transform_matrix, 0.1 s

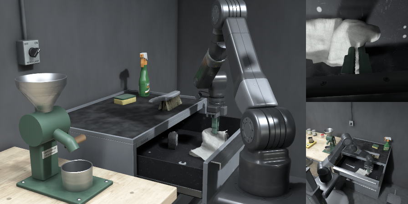R 372 -444 79, 0 1 -100, -1 -100 -1, 6. Camera -150 1022 598, 48 -84 -25, -87 -49 -1
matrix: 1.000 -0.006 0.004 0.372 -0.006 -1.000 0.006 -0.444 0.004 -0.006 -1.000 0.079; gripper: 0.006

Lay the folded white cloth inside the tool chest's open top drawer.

matrix: 1.000 -0.007 0.005 0.373 -0.007 -1.000 0.002 -0.467 0.005 -0.002 -1.000 0.056; gripper: 0.005
